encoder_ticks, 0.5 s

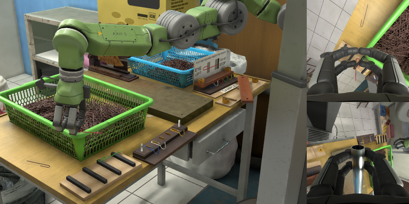R joints -41 -30 82 73 153 163 69, 225 145 278, -45 45 -77, -11 83 55, 0, tips 18 -7 146, 18 2 145, -18 4 145, -18 -4 145. L joints 91 3 69 28 42 -116 90, 87 709 129, 6 10 -99, 79 -62 -1, 0, tips 18 8 130, 18 -6 130, -18 -11 131, -18 11 131. Torso joints 732. Base. Camera -819 983 621, 79 -46 -41, -51 -86 -1
1576,1711,2978,2874,3787,3903,2829,0,18,-7,146,18,2,145,-18,4,145,-18,-4,145,3085,2084,2829,2369,2530,727,3072,0,18,8,130,18,-6,130,-18,-11,131,-18,11,131,732,0,0,2048

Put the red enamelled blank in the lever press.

1572,1716,2991,2863,3779,3912,2828,0,18,28,123,18,-38,111,-18,-36,112,-18,38,111,2978,2028,2856,2428,2633,597,2630,0,18,7,129,18,-4,128,-18,-6,129,-18,6,129,728,0,0,2048
